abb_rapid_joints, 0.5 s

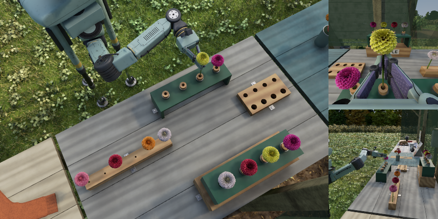R joints 19 118 -75 106 -141 103 87, 787 244 231, 97 -18 -14, -18 -98 0, 4. Torso joints 441. Base. Camera 1174 -209 1212, -31 19 -93, 63 78 -5
MoveAbsJ [19.1,118.5,-75.2,106.4,-141.2,103.2,87.2], vmax, fine, tool0;
g_MoveTo 3.8;
Set_torso [441.1];
Set_base [0.0,0.0,0.0];

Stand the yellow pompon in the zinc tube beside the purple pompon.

MoveAbsJ [19.1,114.6,-80.5,111.6,-145.2,104.5,93.0], vmax, fine, tool0;
g_MoveTo 4.8;
Set_base [0.1,0.1,0.0];
